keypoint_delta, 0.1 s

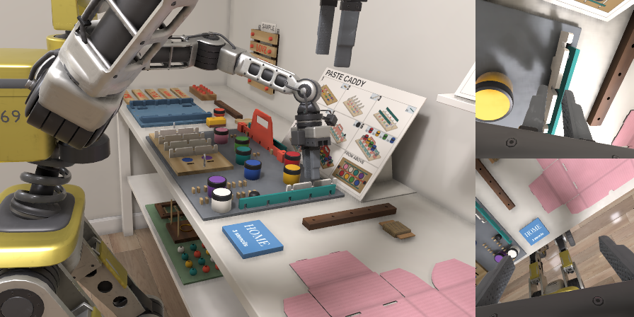R 145 80 648, 0 100 0, 4 0 -100, 110. L 213 426 987, 12 95 -28, 38 -31 -87, 20. Base. Camera 487, 2 37 93, 100 -6 0

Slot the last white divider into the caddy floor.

L502515495 B500500500
